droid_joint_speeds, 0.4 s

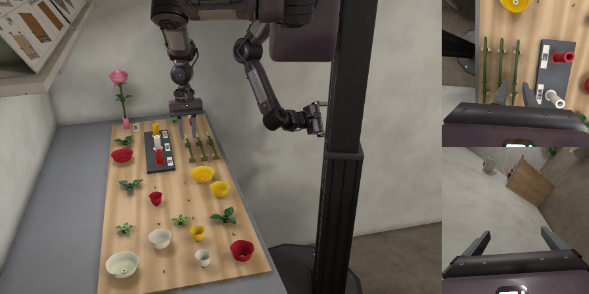R joints 37 13 -142 81 -79 14 -167, -102 -291 883, -82 -55 -18, -21 57 -79, 110. L joints 91 4 -126 89 -64 4 106, 407 46 953, -6 16 -98, 93 35 0, 30. Torso joints 905. Base. Camera 71 1252 1552, 16 -87 -46, -99 -16 -4

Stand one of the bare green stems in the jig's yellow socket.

[0.00, 0.00, 0.00, 0.00, 0.00, 0.00, 0.00, 0.00, -0.11, 0.00, -0.06, -0.08, 0.07, -0.07, -0.05, 0.73, 0.000, 0.000, 0.000, 0.000]
